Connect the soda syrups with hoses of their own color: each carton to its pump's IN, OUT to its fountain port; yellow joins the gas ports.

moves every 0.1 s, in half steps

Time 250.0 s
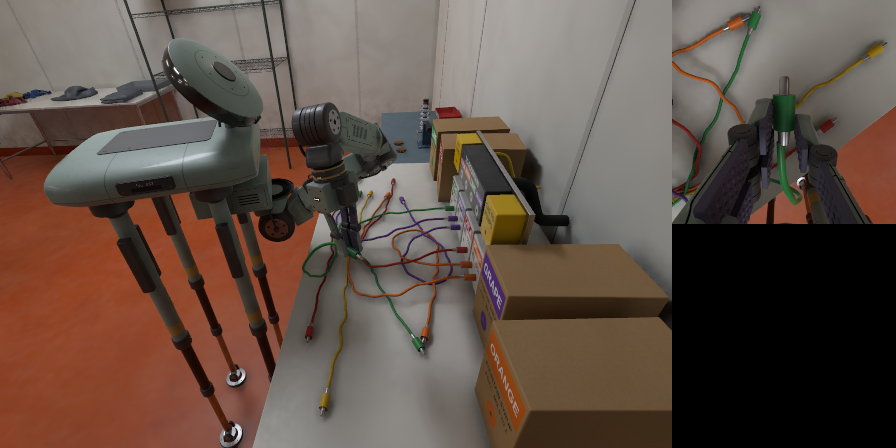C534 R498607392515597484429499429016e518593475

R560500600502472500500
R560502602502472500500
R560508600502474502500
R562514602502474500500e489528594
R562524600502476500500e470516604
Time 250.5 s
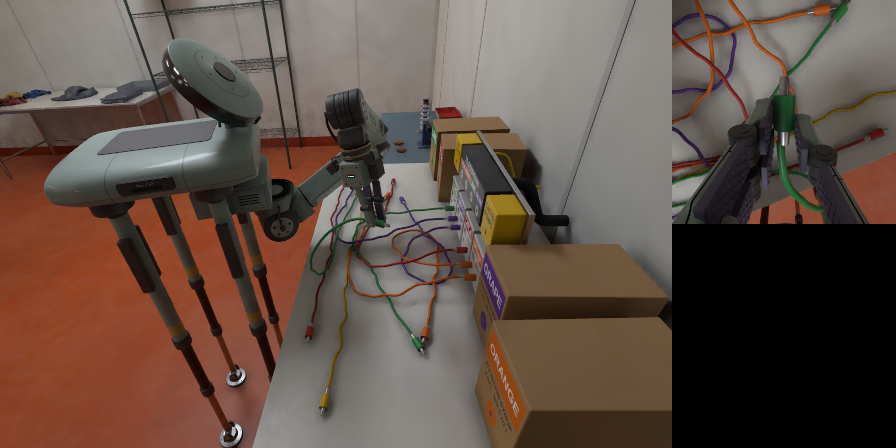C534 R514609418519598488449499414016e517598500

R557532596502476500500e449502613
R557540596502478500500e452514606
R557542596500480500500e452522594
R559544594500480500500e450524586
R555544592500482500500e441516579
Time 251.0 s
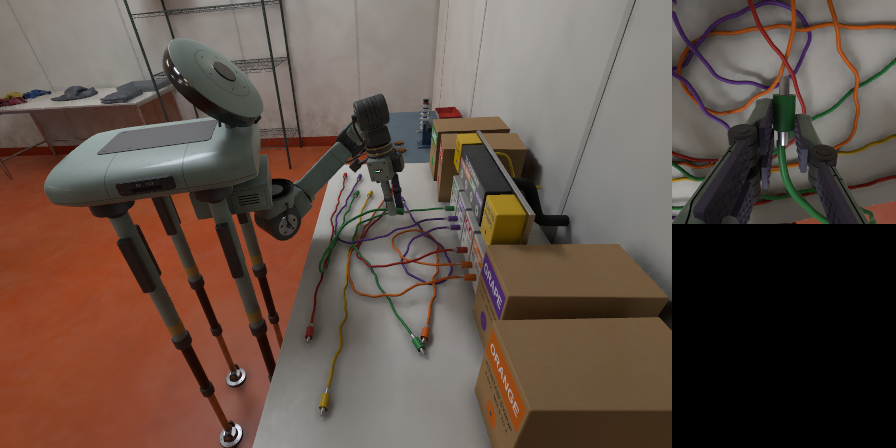C534 R529619443520598492467500406016e505602526

R555542590502484500500e440514571
R555542592502486500500e453528560
R557544594500486500500e450526556
R557544594500486500500e447518550
R555540592502488498500e456522541
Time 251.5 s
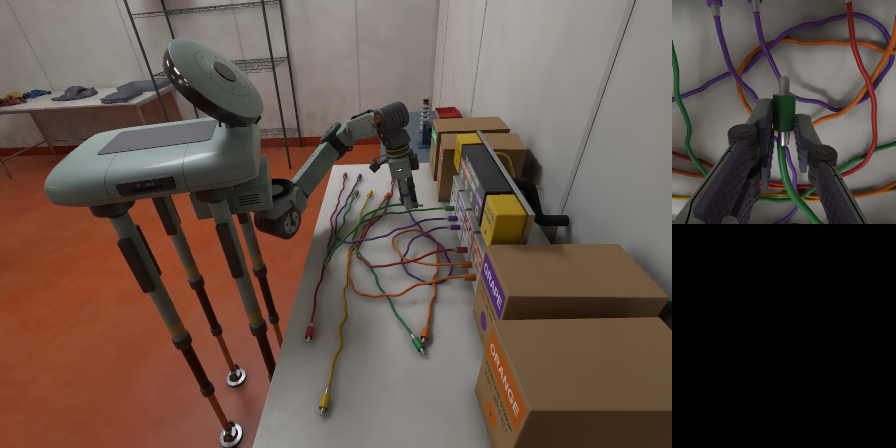C534 R543630467521598495480499402016e491608542

R555542592502490498500e468534536
R557544594500492500500e472538533
R557544594500492500500e463512526
R555542590e466508522
R557542590502496498500e478520519
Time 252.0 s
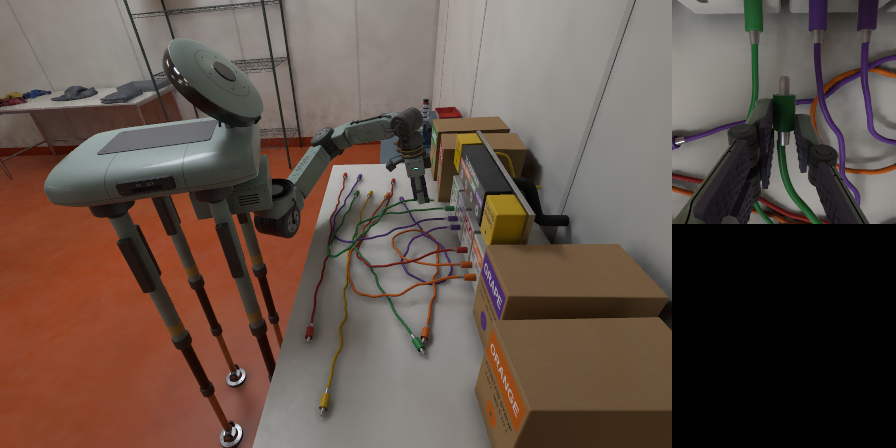C534 R557641491521598497487500401016e482614550

R562544581500496498500e497532512
R567546571e512530503
R559538542
R548530517
R530516503
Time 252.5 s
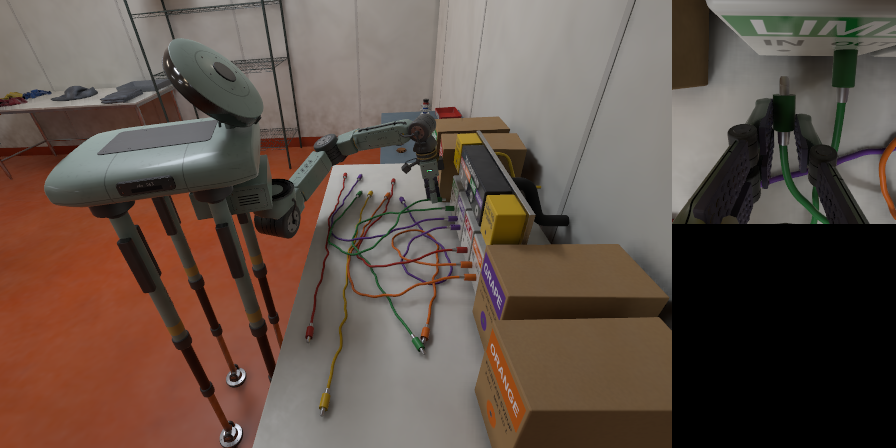C534 R572652506521598497489499401016e485621550

hold
hold
hold
R500500498
hold
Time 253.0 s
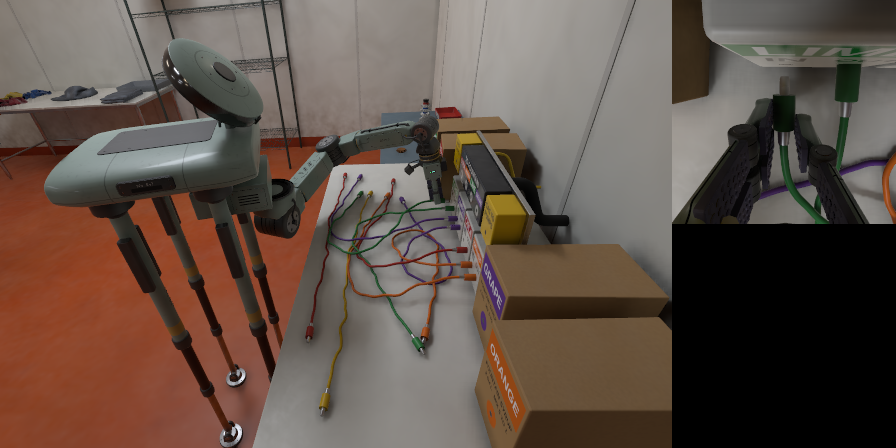C534 R574652506522598497489500401016e486621550

R500500496
hold
hold
hold
hold
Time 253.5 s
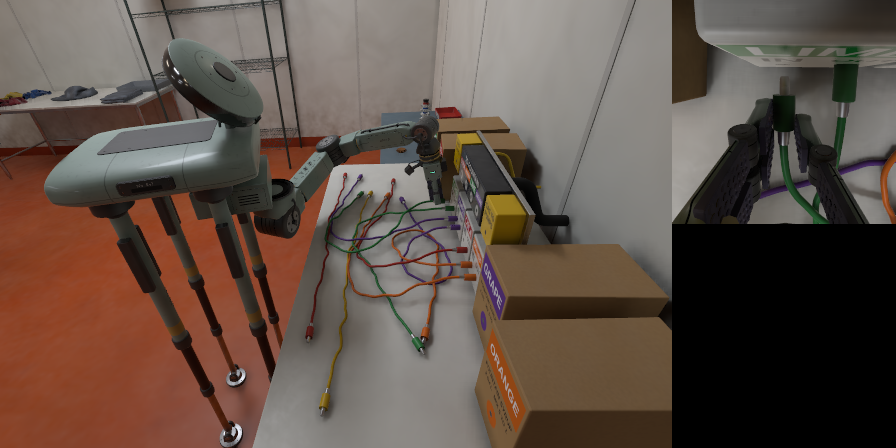C534 R574652505522598497489500401016e486621550

hold
R504500500500500504500
R508498499501500506500
R518498498
R524500497502500500500
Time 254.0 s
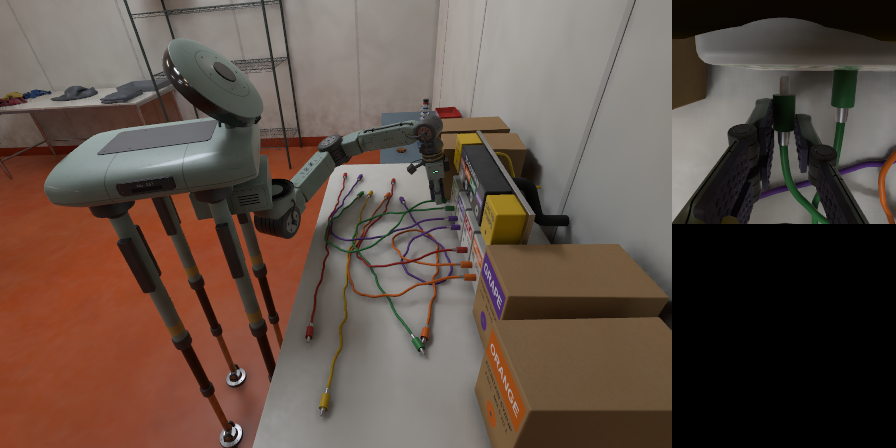C534 R576652505519598497489499401016e489621548

R518500498
hold
hold
R512500497500502496500
R519500494499502494500
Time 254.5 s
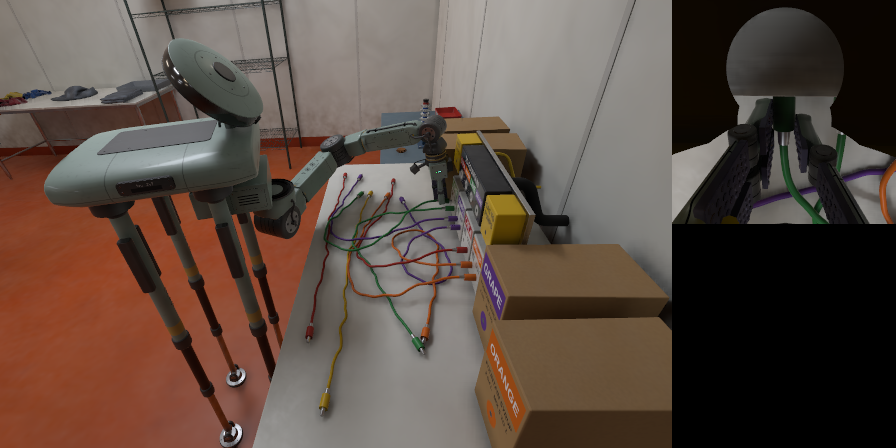C534 R578652505519598499489501401016e490621547

R525500491497502492500
R527500491497500490500
R527500491e504498498
R523500491
hold
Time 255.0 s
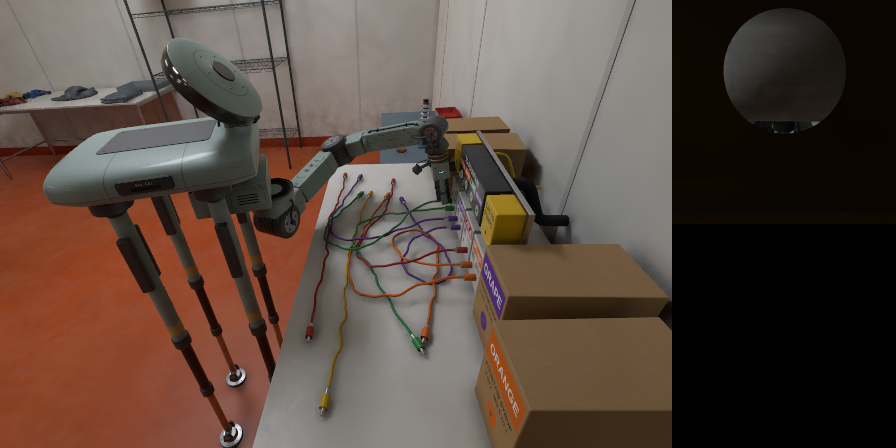C534 R580653505520598498489500401016e492620546

R521500492
R513500494497502494500
R504498498498502498500
R498498498498502500500
R496498498
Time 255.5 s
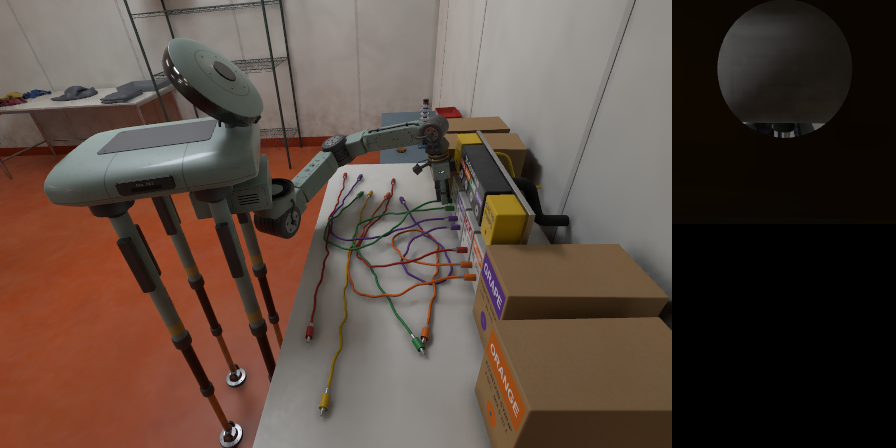C534 R580653505520598498489500401016e491620546

R496498498500502502500
hold
hold
R498500498498502500511
R500500498
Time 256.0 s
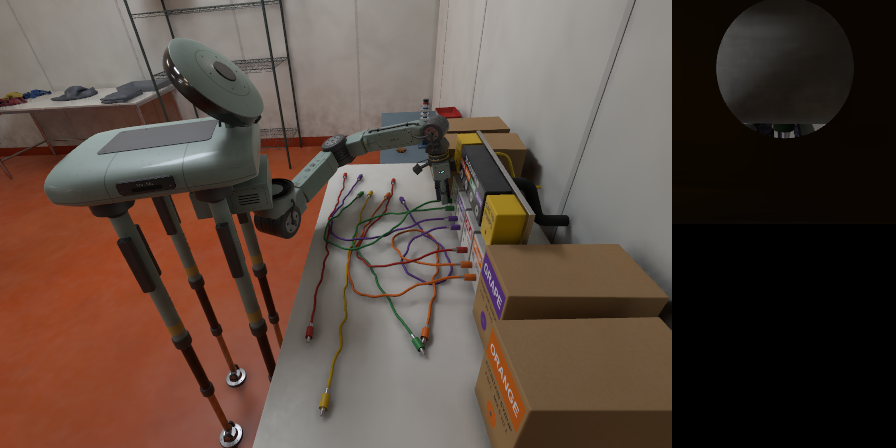C534 R580652505520598498489500401017e492620546

hold
R498498498
R482482498502502500500
R465466492502506500500
R444464470500516500500e473482511
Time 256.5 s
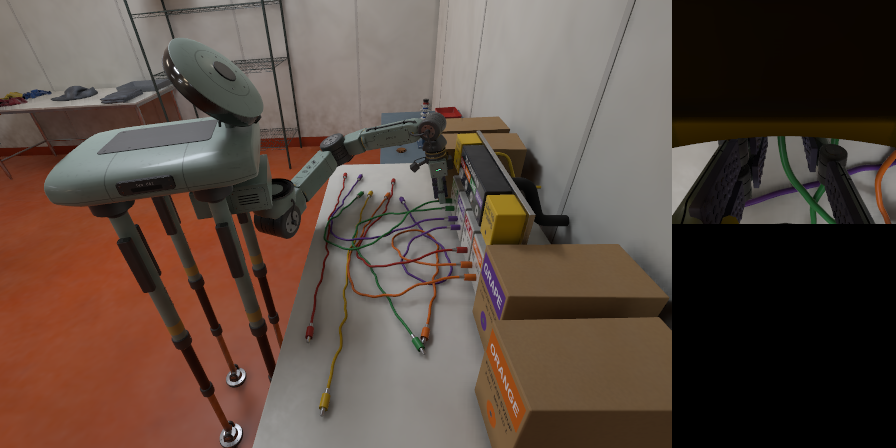C534 R576649504520598498487501401027e490619547

R428472448500526500500e471488513
R419484427500530500500e479496510
R420494417500532500500e489504507
R423502412500534502500e498504502
R426502414498532502500e504504500
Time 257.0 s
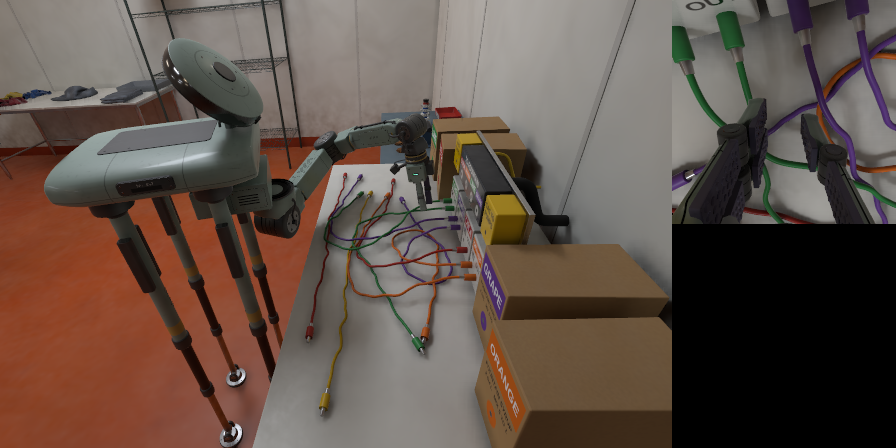C534 R557645487519598494462501407027e485618550

R423502412498532502500e509500495
R423502410498534500500e513500492
R423502410498534500500e521500488
R425502412498532502500e526496483
R423504410498532502500e533492476
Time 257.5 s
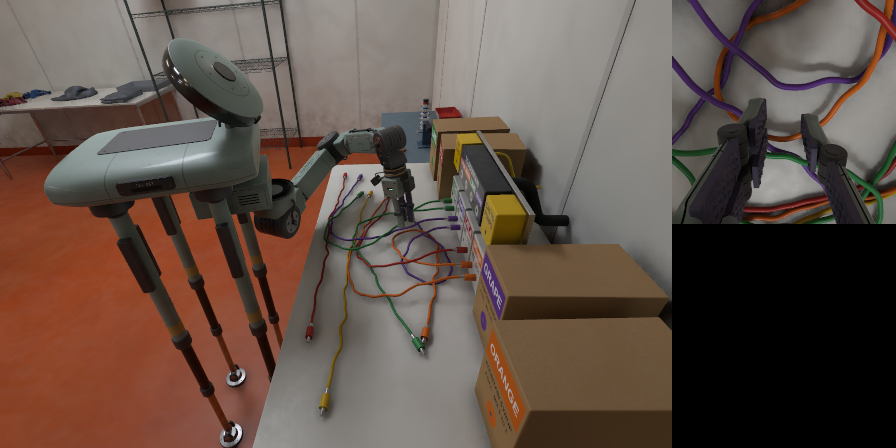C534 R537646464517598488437501422027e489617547

R425502412498532502500e537490472
R423502412498534500500e540486465
R421502410498534500500
R423502412498532502500
R425502410498532502500
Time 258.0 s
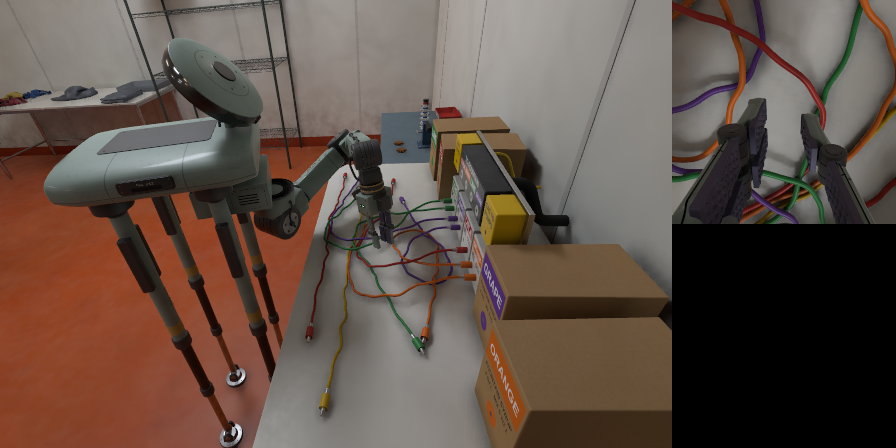C534 R518646442512598483418501443027e499613538

R425502410498534500500e551472434
R425502412498534500500e548470428
R425502412498532500500e551474418
R423502410498532502500e569498399
R425502412498532502500e566502392
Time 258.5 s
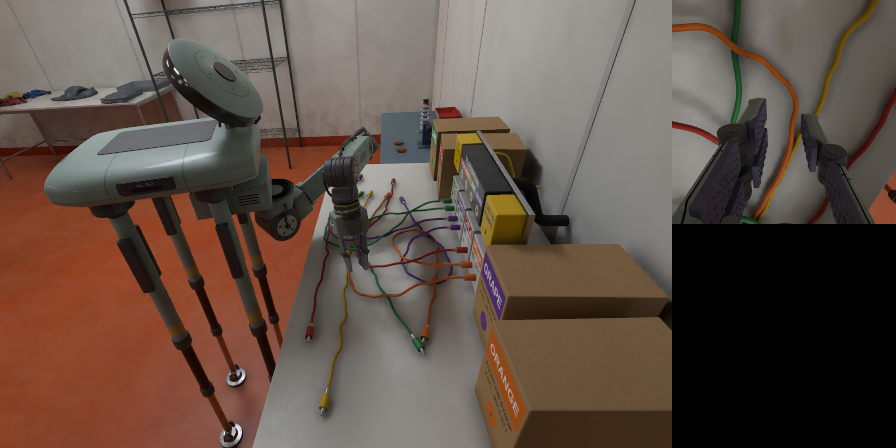C534 R498647419507598480405501469027e513607517

R425500412498532502500e561504380
R425500412498532500500e550504373
R423502412498534500500e539504371
R428506416498532500500e533516369
R433510421498528500500e522514375
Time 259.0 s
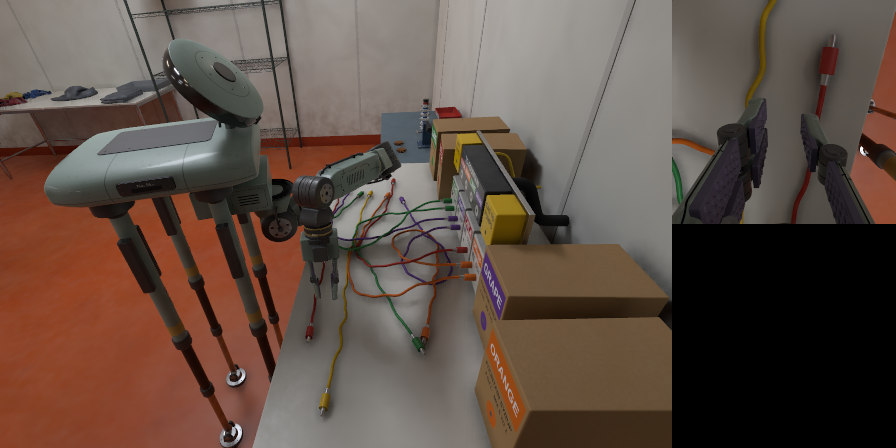C534 R479647397501598479400501497027e525608484

R446514436498520500500
R461516456498514500500
R479510478
R495504493
hold
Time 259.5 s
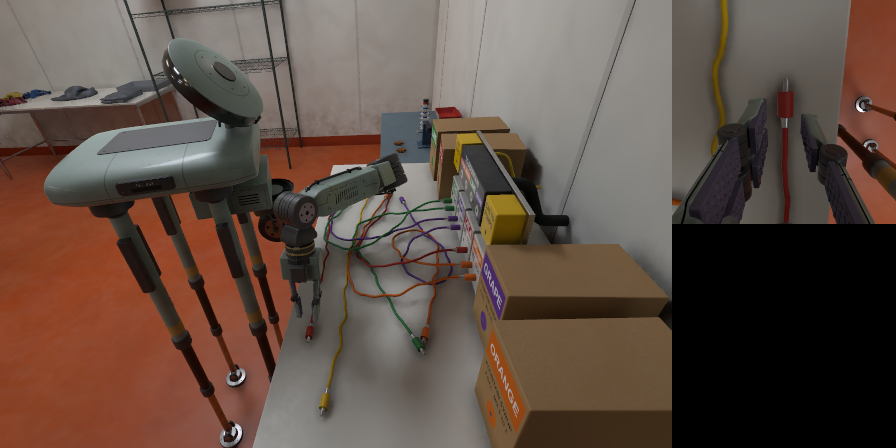C534 R470650387499598478400500508027e526608469

hold
hold
hold
R500500502
hold
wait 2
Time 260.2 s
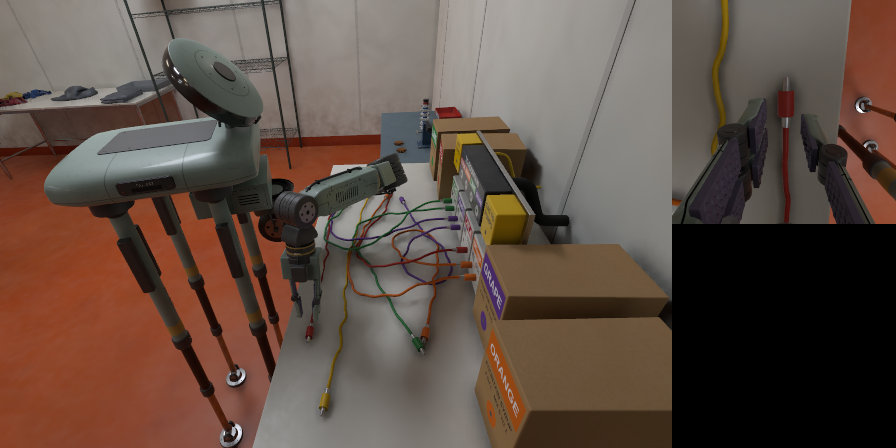C534 R471650387499598478400500508027e527608470

R498518500
R496536500
R496552502
R498556502
R498550500
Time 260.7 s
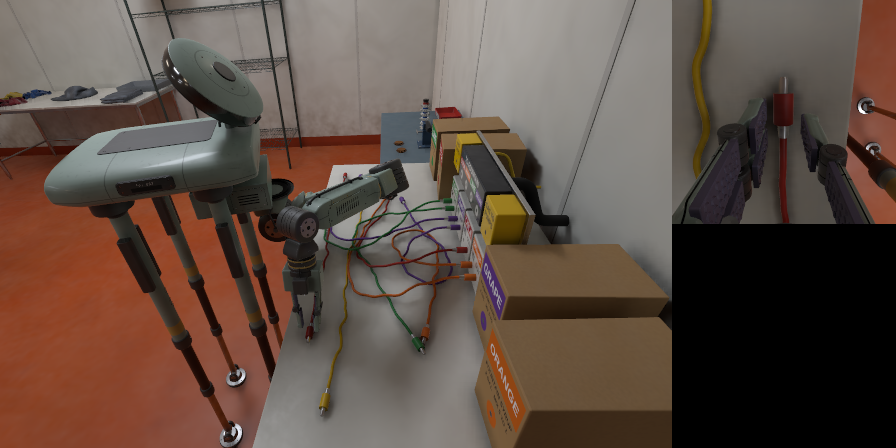C534 R470661387499598478400500508027e528612470

R500532500e502508502
R500516500e500500504
hold
hold
R500502500500500502473
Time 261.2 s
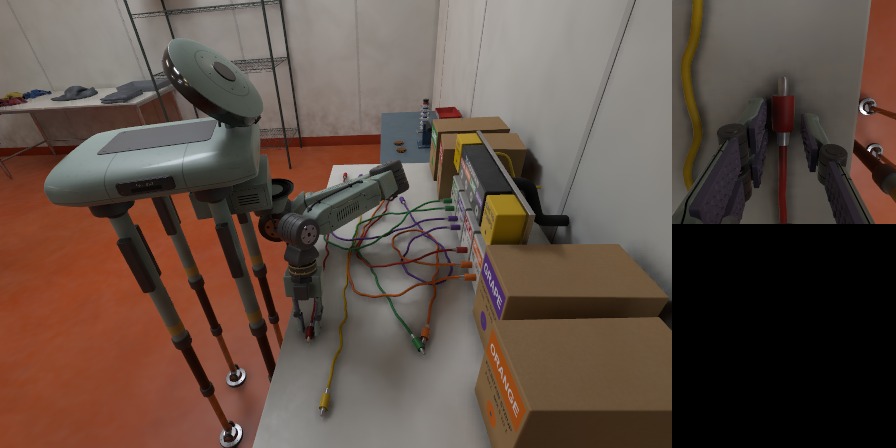C534 R470664387499598478400501508027e528613470

hold
hold
hold
hold
hold
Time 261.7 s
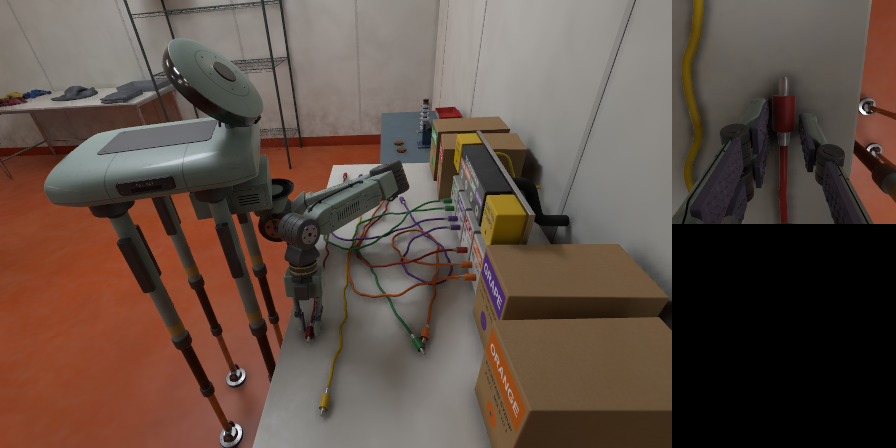C534 R470664387498598478400500508021e528613470

hold
hold
hold
hold
hold
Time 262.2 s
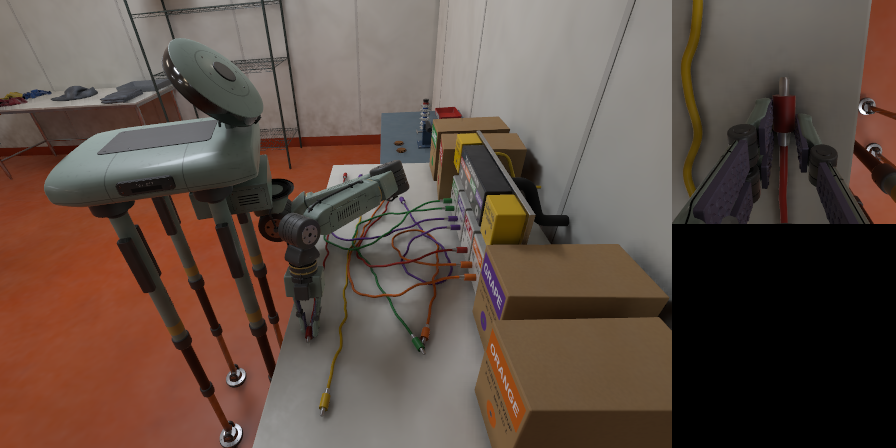C534 R470664387498598478400500508017e528613470

hold
hold
R498500500500500500500
R500496500
R500478502500494500500
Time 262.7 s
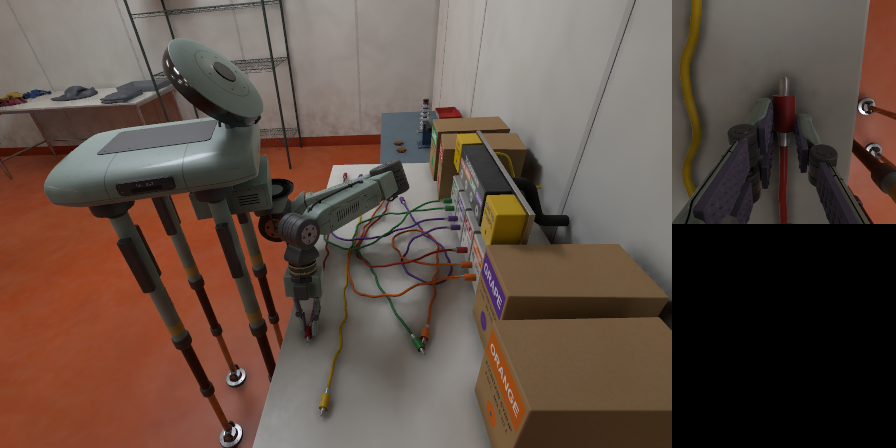C534 R470663387498598478400500508016e528613470

R502458502500488500500
R507442505500478500500e490474503
R511438507500468500500e494486497
R517436512500462500500e493482505
R522438516502460500500
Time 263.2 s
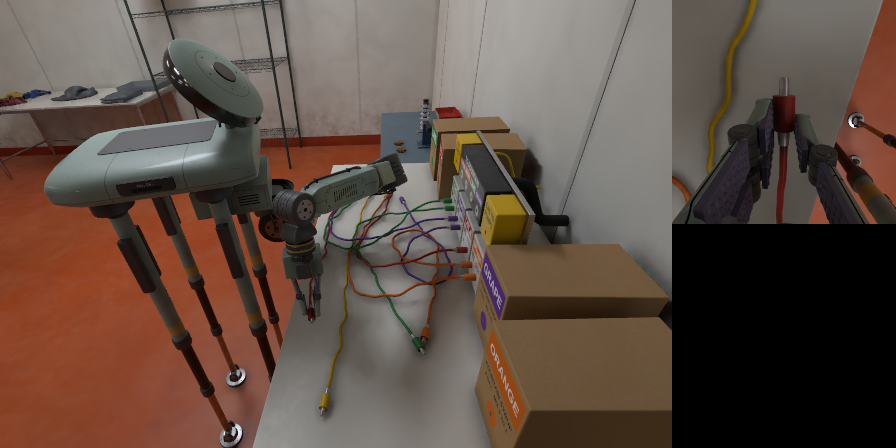C534 R473648389503597478401500483016e527609471

R526440519502462500500
R531438523500460500500
R535438524500460500500
R535438524500462500500
R539438528502462500500
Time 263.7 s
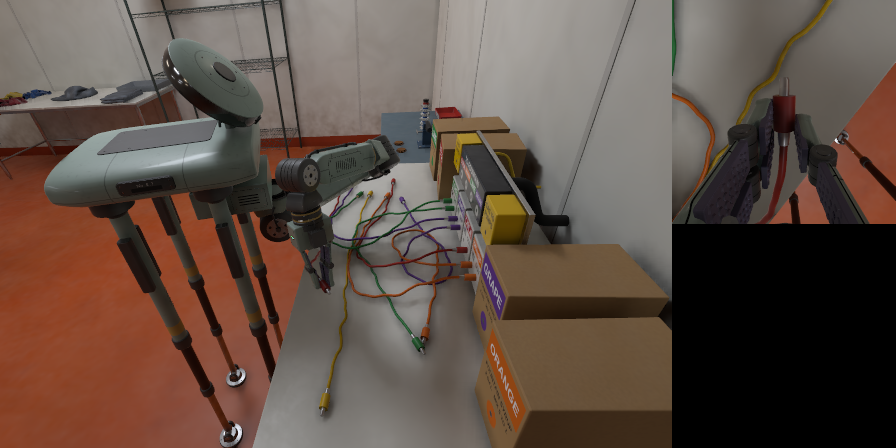C534 R481632395510598481413499451016e522599479

R546440533500462498500
R555446538500460500500
R561458543500462500500
R572470550502460500500e483492560
R579484557502460498500e483500566
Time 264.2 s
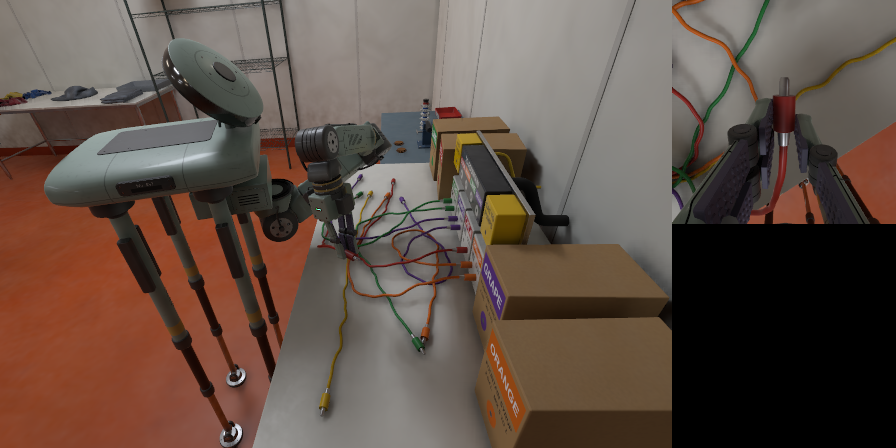C534 R497621407516598486436499423016e518595492

R586496563502460498500e486510570
R588508562500464500500e488520568
R592520564500464500500e484522570
R590530564502466500500e478516569
R588538562502470498500e479520563
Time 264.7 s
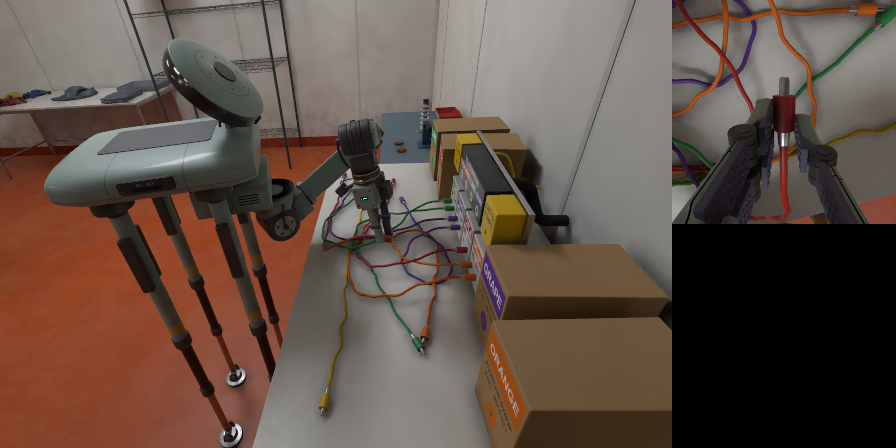C534 R519625423520598492463500407016e513599510

R583542559502474498500e486530554
R583548559500476500500e492538549
R583548559500478500500e491538545
R583548559500482500500e491538541
R581548559500484498500
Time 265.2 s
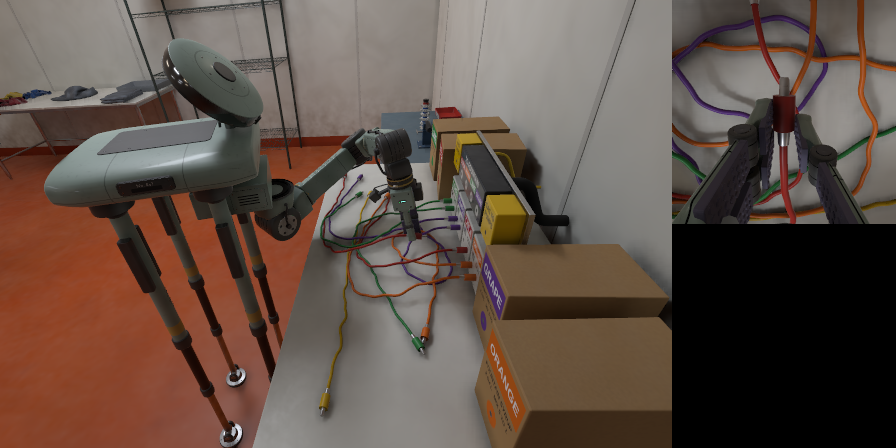C534 R541638438521598496482500402016e510608523

R581548557500488498500
R583548555502490498500
R582548547502494500500e500534518
R581544537500496500500e503526510
R569538522500498498500
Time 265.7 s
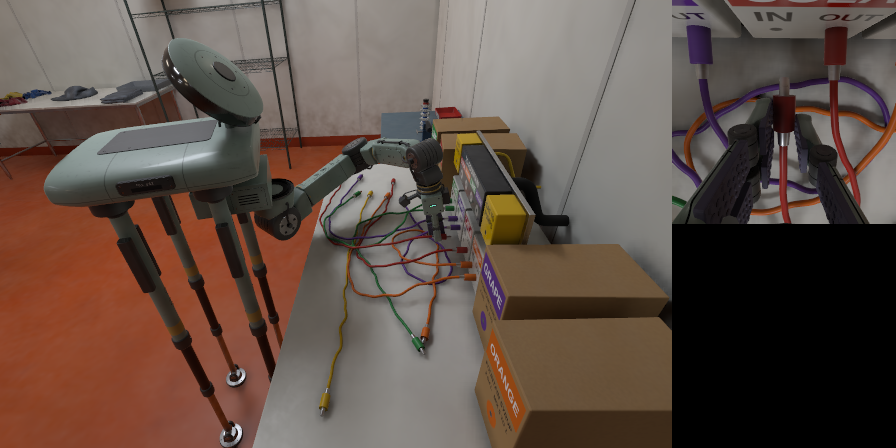C534 R562650451521598497489500401016e510618529

R553528508
R528514499
R510504497
hold
hold
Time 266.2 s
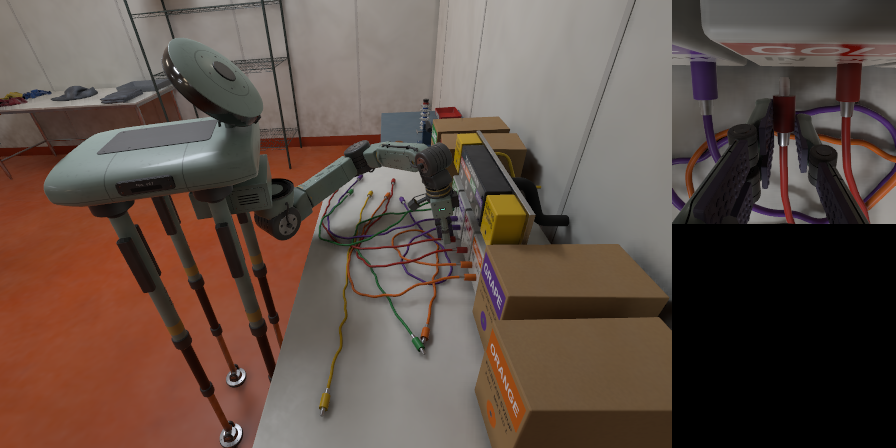C534 R567652451522598498489500401016e512620528

hold
hold
R508500499
R514500498
R522502495
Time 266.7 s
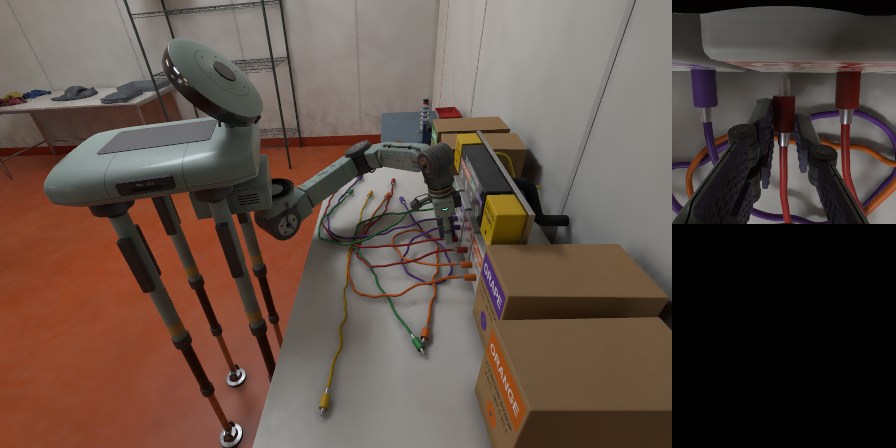C534 R569652451522598498489500401016e512620527

R526500495500500498500
R526500497500500496500
R526500497499498494500
R528500497499498492500
R536500496499500488500
